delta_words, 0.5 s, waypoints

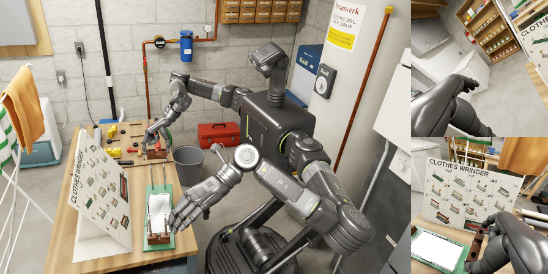R -173 681 957, 6 90 -44, -99 0 -14, 49, tips 15 3 124, 15 89 126, 7 45 63, -10 43 56, -22 42 51. L -25 608 547, -29 94 -19, 78 35 52, 96, tips 15 12 123, 21 -106 124, 4 -106 125, -13 -107 122, -28 -104 102. Base. Camera 881, 2 54 84, 100 -3 0

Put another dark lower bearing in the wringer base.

R right 2 down 19 near 13 cw 1 close 15t501514500i501487500m500500500r500500500l500500500 L near 1 tipaway 0 B500500500
